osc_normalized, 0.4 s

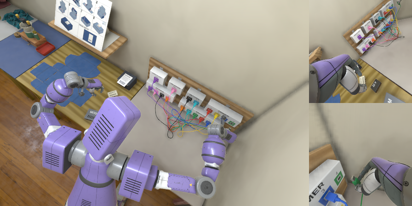R 494 -637 236, 58 -12 -80, -28 -96 -6, 3, tips 16 33 124, 19 58 125, 7 45 63, -10 43 55. L 459 220 264, 0 -1 -100, -82 57 0, 15, tips 15 -25 124, 15 -68 125, 6 -43 75, -10 -40 67. Base. Camera -66 -218 1251, 51 7 -86, 30 -95 10

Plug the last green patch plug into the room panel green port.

[0.175, -0.062, -0.011, 0.003, 0.001, -0.006, 1.00, 0.000, 0.000, 0.000, 0.000, 0.000, 0.000, 0.000, 0.000, 0.000, 0.000, 0.000, 0.000, 0.000, 0.000, 0.000, 0.000, 0.000, 0.000, 0.67, 0.000, 0.000, 0.000, 0.000, 0.000, 0.000, 0.000, 0.000, 0.000, 0.000, 0.000, 0.000, 0.000, 0.000, 0.000]
